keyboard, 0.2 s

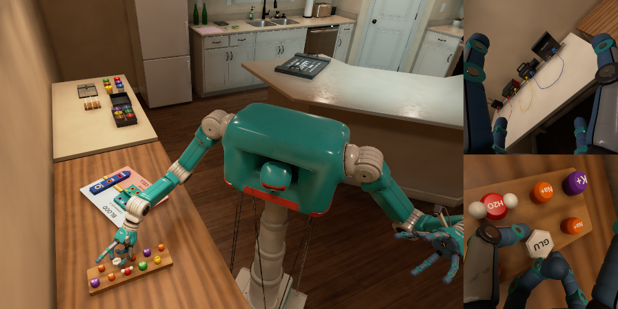R -403 998 728, -35 77 -53, -83 1 56, 37, tips 0 -25 123, 94 0 110, 0 25 124, 17 0 79. L 502 651 501, -91 14 -38, -38 3 92, 126, tips 0 73 123, 73 0 123, 0 -73 123, -73 0 123. Base. Camera 1904, 2 57 82, 100 -3 0

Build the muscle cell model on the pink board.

R> f6 s1
